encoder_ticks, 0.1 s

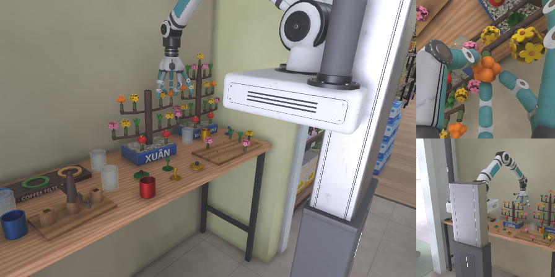R joints 12 45 85 0 50 -4, 662 -125 271, 0 0 -100, 99 -14 0, 34, tips 0 -25 145, 90 -29 145, 15 21 146, -15 20 146, -90 -29 145. Torso joints 848. Base. Camera -182 727 500, 56 -75 -34, -79 -61 5
2182,2563,3015,2047,2612,2007,34,0,-25,145,90,-29,145,15,21,146,-15,20,146,-90,-29,145,848,0,0,2048

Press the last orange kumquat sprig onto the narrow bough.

2181,2547,3016,2047,2627,2011,45,0,-30,146,103,-33,137,18,24,146,-17,25,146,-104,-34,136,848,0,0,2048
